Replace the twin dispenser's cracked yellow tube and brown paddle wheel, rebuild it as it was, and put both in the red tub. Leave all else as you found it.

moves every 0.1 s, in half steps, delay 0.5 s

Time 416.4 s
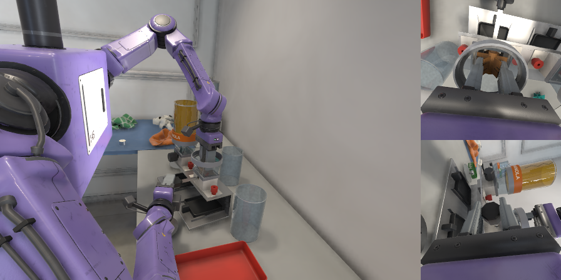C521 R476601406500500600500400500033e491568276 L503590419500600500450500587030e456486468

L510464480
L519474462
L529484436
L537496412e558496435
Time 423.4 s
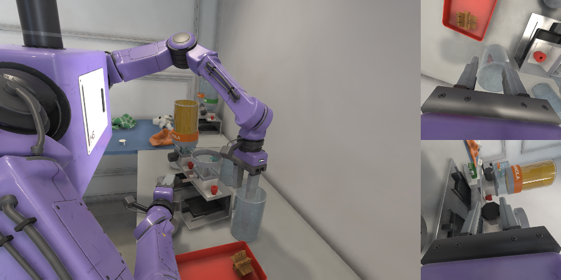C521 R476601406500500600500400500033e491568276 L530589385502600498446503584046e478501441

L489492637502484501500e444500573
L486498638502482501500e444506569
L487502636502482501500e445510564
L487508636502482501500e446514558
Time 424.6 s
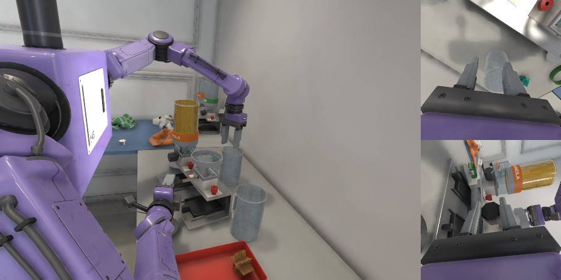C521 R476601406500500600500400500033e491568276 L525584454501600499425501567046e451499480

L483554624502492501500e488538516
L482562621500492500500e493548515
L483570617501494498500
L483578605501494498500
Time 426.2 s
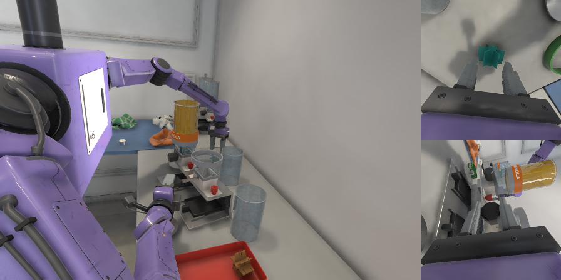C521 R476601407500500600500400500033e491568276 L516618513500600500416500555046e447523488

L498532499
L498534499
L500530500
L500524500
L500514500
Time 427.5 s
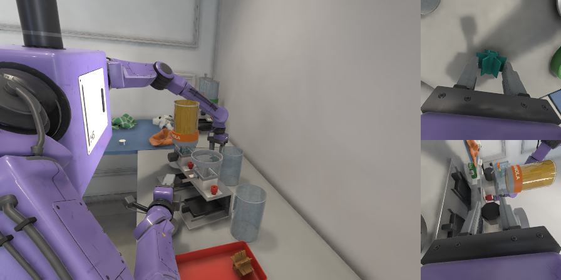C521 R476601406500500600500400500033e491568276 L516626513500600500416500555046e449527487

hold
L500488500
L500478500e491492506
L500468496e485484509
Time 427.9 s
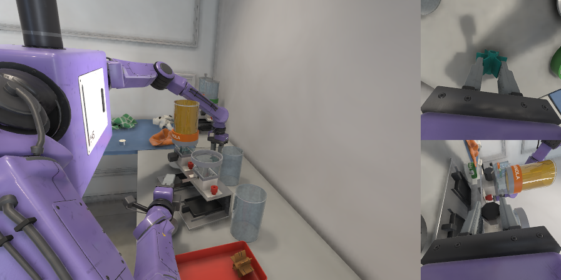C521 R476601406500500600500400500033e491568276 L516626513500600500416500555030e450527487

L499462487e484482511
L501446472500502500500
L500428460
L500408443500504500500
L499396431499508502500
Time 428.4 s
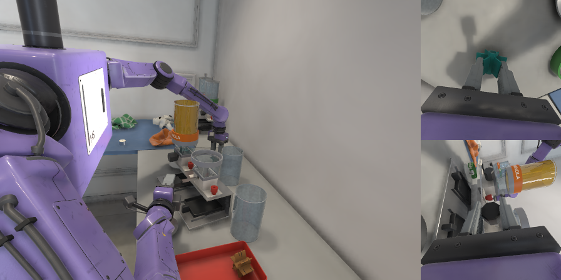C521 R476601407500500600500400500033e491568276 L516625513500600500416500555030e449526487

L498390421499510502500
L496390417499514502500e468450506
L495394411499516502500e469456504
L494398409499518502500
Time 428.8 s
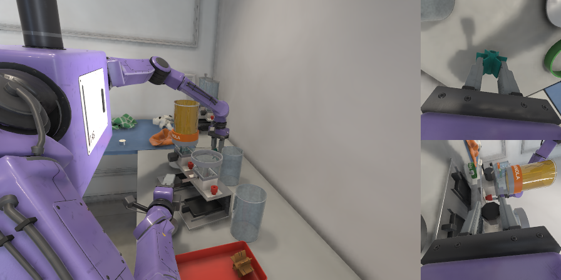C521 R476601407500500600501400500033e491568276 L516616510500600500417500555030e445521489

L492404405499522502500
L489410398499524502500
L487418394499524502500
L484426388499524502500e496464488
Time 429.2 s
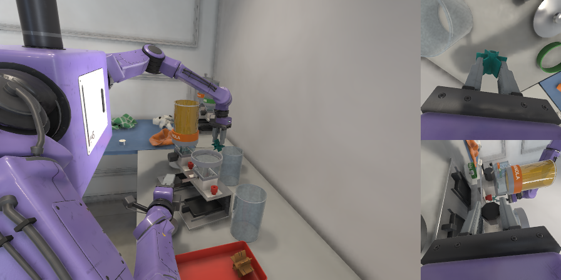C521 R476601406500500600500400500033e491568276 L516599497500600500420500559030e439511491

L481436384500524500500e501468487
L480444378499524502500e508468484
L478454375499524502500e517464477
L477464369499522502500e523462472
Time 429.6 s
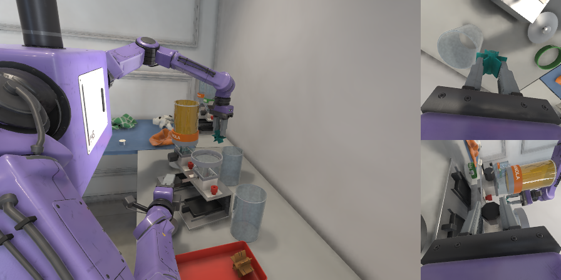C521 R476601407500500600500400500033e491567276 L515582482500600500427500569030e435504491

L474476365500518500500e529464469
L471486366500514500500
L473498371497510501500
L475506382497508501500
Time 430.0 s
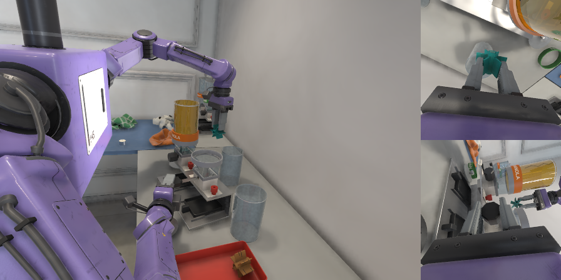C521 R476601407500500600500400500033e491567276 L512571463500600500437500578030e434498488

L479512402e540480464
L483514423499504502500e534488469
L488518448e527498479
L492524469
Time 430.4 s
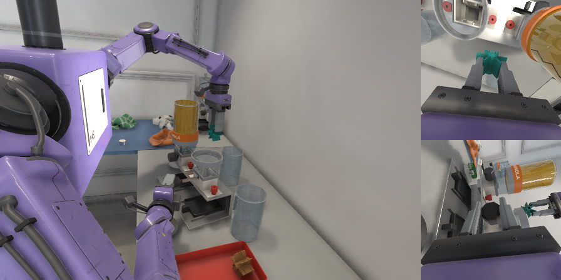C521 R476601407500500600501400500033e491568276 L509566443500600501446499584030e439491483

L496540483
L499558494
L501570498e525526502
L500572500e524530503
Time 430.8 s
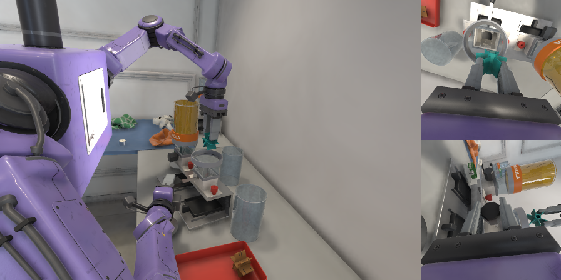C521 R476601406500500600500400500033e491567276 L505567423500600500450500586030e446487477

L500558500
L500540500
L500520500
hold
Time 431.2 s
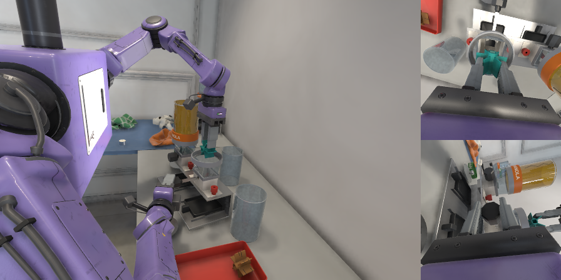C521 R475601406500500600500400500033e491568276 L504573418499600500450499587030e450488475

hold
hold
hold
L498514499
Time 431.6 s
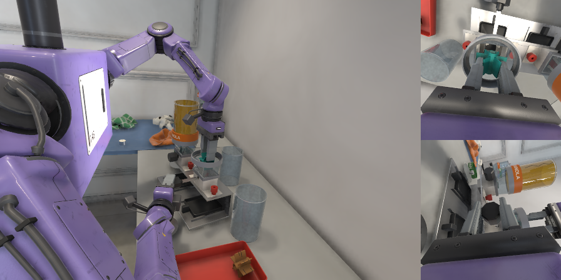C521 R476601407500500600501400500033e491568276 L504584419499600500450500587030e453492475

L498526499501500498500
L498542499
L500548500e517522499
L500548500e517526499
L500542500
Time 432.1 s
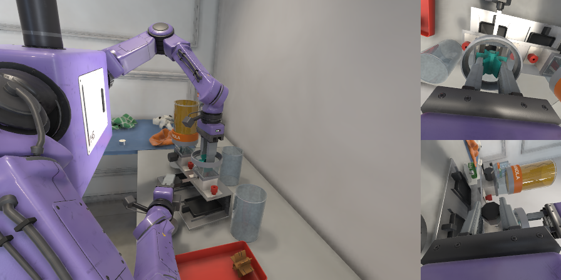C521 R476601406500500600500400500033e491568276 L504585419499600500450500587030e454492474

L499534502
L500524500
L500514500
L500506500
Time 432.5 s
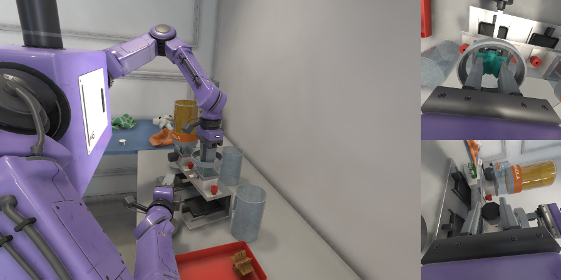C521 R476601406500500600500400500033e491568276 L503590418500600501450499587030e456494474

hold
hold
hold
R503500502
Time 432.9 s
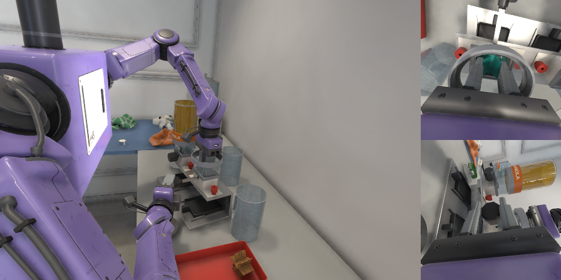C521 R475601406500500600500400500033e491568276 L503597418500600501450500587030e458498473

R507500504
R510500506
R512500508
R512500508
R513500506
R513500506 L498500499
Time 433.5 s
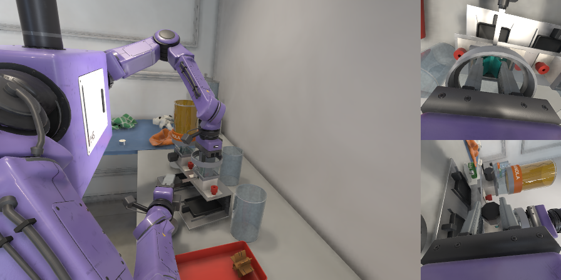C521 R476601407500500600500400500033e491568276 L503598419500600500450500587030e458498473

R513500506 L497500498
R513500506
R514500509
R515500510
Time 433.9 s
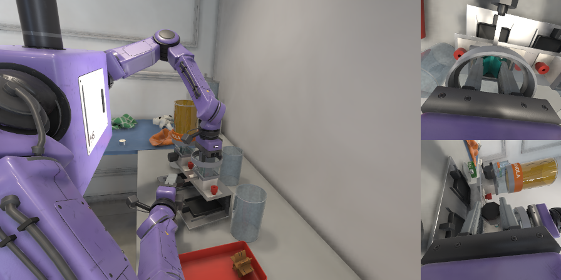C521 R477601408500500600501400500033e492567277 L503598419500600500450500587030e458498473

R515500510
R516498508
R516498508
R516500508
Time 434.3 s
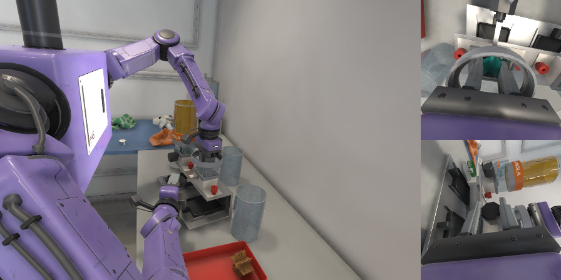C521 R479601408500500600501400500033e493567278 L503598418500600501450500587030e458498473

R515500510
R514500509
R515500507
R516500508
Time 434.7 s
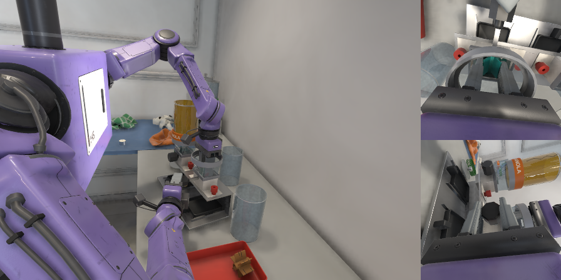C521 R481601410500500600501400500033e494567279 L503598418501600501450500587030e458498473

R516500508
R516500508
R516500508
R516500508
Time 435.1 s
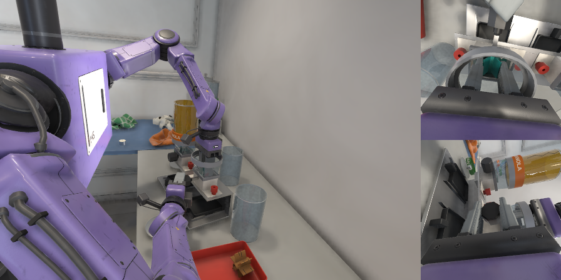C521 R483601411500500600500400500033e495566280 L503598418501600501450500587030e458498473

R516500508
R516500508
R516500508
R516500508
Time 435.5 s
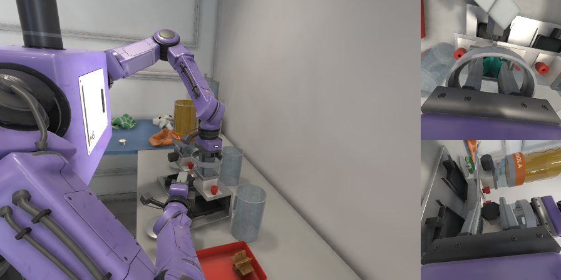C521 R485601412500500600500400500033e496566282 L503598418501600501450500587030e458498473

R515500507
R515500507 L495500497
R515500507
R513500506 L493500496
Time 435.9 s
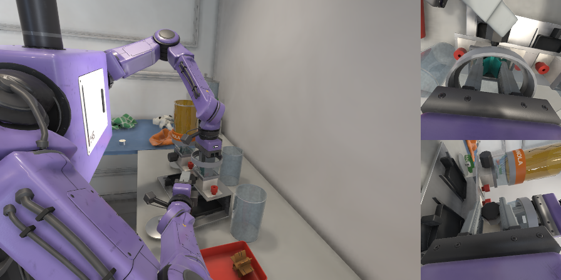C521 R487601413500500600500400500033e497565283 L503598418501600501450500587030e458498473

R515500507
R518500509
R502500501500500500500 L502500501500500500500
hold
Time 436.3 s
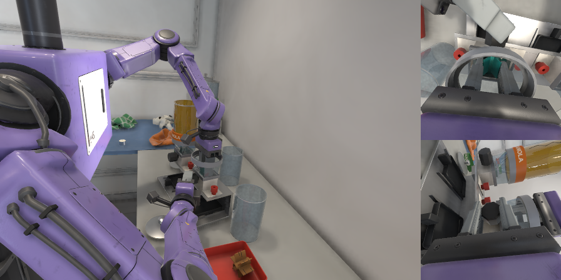C521 R489601414500500600500400500033e498564284 L503598419501600501450500587030e458498473

hold
hold
hold
hold
